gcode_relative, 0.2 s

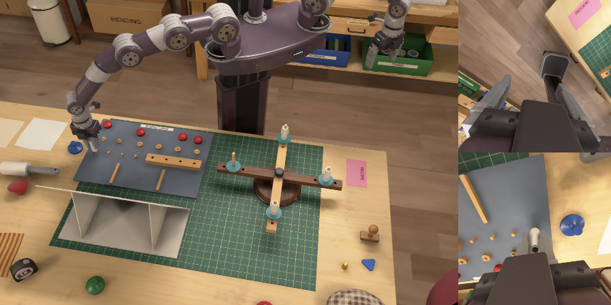R 2 -720 63, 0 1 -100, -57 -82 -1, 21. L 284 343 314, 0 0 -100, 0 -100 0, 94. Base. Camera 1167 -665 1311, -57 25 -78, 42 91 -1

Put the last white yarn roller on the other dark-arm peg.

T1 G91 G1 X13.5 Y12.9 Z21.7 A0.0 B0.0 C0.0 S0.2
T2 G91 G1 X-0.2 Y0.3 Z0.0
